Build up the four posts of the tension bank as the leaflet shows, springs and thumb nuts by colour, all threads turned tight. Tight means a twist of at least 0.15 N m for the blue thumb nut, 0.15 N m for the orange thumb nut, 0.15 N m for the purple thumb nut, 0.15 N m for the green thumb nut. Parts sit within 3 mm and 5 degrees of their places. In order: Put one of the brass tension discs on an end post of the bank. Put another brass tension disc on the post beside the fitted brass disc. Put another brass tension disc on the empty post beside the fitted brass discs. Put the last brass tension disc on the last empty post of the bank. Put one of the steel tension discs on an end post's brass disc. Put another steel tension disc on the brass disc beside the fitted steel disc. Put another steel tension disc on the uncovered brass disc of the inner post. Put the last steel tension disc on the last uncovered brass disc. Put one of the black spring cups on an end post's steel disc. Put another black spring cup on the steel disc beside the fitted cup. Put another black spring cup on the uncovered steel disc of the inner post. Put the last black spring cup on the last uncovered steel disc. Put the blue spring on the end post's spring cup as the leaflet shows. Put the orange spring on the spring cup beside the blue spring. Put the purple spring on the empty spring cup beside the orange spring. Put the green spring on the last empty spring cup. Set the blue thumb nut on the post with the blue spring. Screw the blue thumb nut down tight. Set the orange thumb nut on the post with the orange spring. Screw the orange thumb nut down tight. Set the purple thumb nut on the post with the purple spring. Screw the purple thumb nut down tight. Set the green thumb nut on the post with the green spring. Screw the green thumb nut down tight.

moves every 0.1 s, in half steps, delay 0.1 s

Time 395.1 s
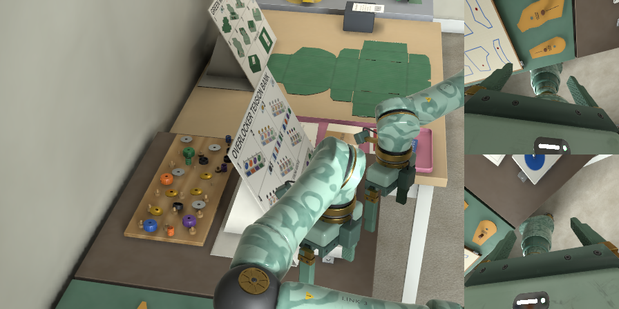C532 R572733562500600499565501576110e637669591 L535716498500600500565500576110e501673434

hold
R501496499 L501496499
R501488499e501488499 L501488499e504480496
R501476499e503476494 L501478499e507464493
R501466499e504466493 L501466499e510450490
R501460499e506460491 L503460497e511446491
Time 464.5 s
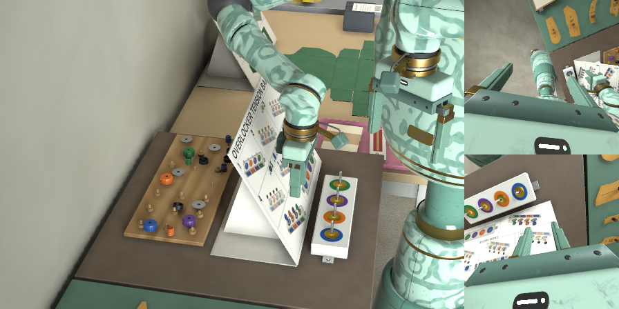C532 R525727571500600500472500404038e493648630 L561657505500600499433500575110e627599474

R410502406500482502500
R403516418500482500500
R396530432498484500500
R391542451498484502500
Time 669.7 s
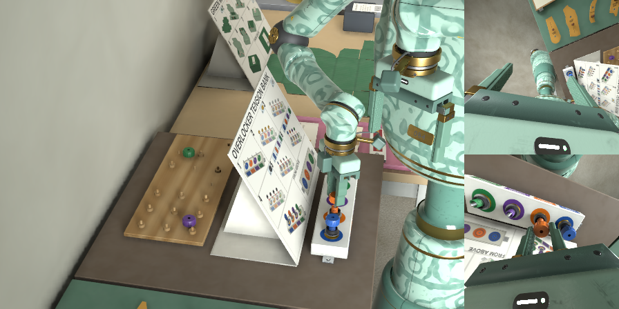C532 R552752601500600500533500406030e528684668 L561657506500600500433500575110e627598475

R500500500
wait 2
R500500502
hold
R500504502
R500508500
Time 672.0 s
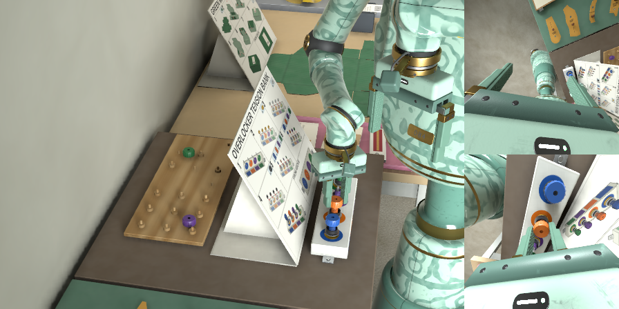C532 R552755602500600500401500489030e553692674 L561657506500600500433500575110e627598475

R500500496500620500500
R500500496500620500500
R500500496498620500500
R500500496498618500500
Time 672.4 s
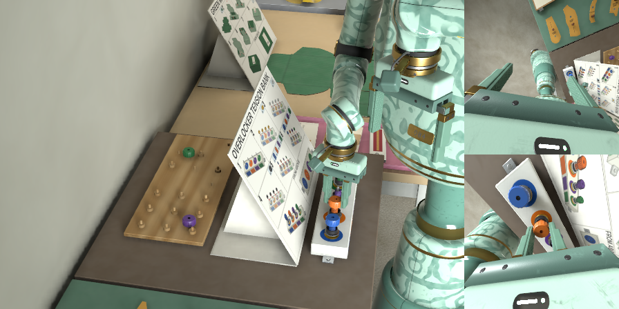C532 R552755602500600500419500559030e567694672 L561657506500600499433500575110e627598475

R498500496500618500500
R498500496500620500500
R498500494500620502500
R498500496500620502500e586490437
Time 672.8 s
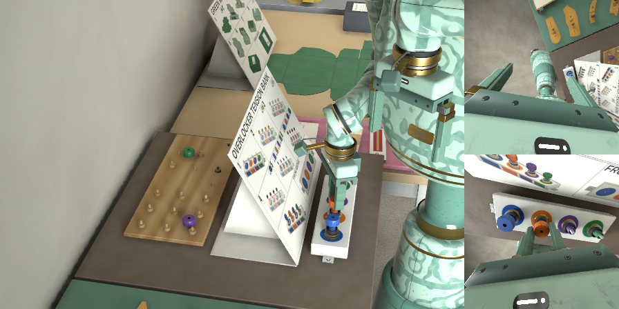C532 R552755602501600500491500600030e588695664 L562657506500600499433500575110e627598475

R498500496500620500500e557492451
R498500496498610500500e523496477
R498500496498572500500e504500496
hold
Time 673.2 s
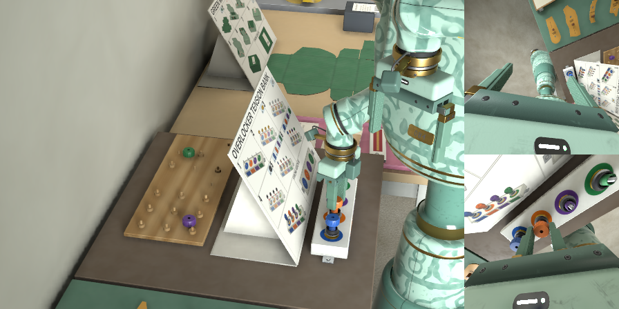C532 R552755602500600500564499577030e601693655 L561657506500600499433500575110e627598475

hold
hold
R500500500500500500500
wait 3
R500500498498454502510
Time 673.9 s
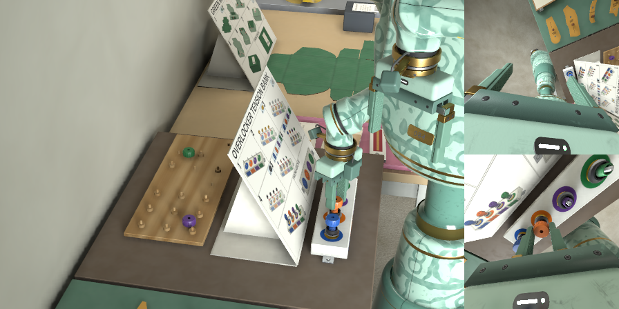C532 R552755602500600501568499573030e601693655 L561657505500600499433500575110e627598475

R498500496498406502508e428512556
R498500500500382500500
R500500502502380498500e400506556
R500500502500380498500
